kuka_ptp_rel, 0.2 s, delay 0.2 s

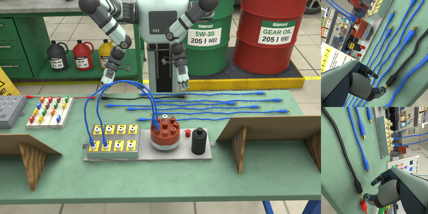R joints 125 23 30 136 71 39 7, 418 -299 46, 0 -49 -87, 100 -1 0, 14, tips 13 21 104, 13 59 105, 6 36 62, -8 34 55. L joints 122 1 52 129 70 22 29, 417 94 49, 0 20 -98, -100 0 0, 14, tips 13 -21 104, 13 -58 106, 5 -37 62, -9 -34 55. Torso joints 695. Base. Camera 1554 -1 856, -78 -1 -63, 0 100 -2

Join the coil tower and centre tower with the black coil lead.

L: PTP_REL {A1 -0.03, A2 -0.09, A3 0.03, A4 -0.15, A5 -0.02, A6 -0.06, A7 -0.05}
L: GRIP(14.7)
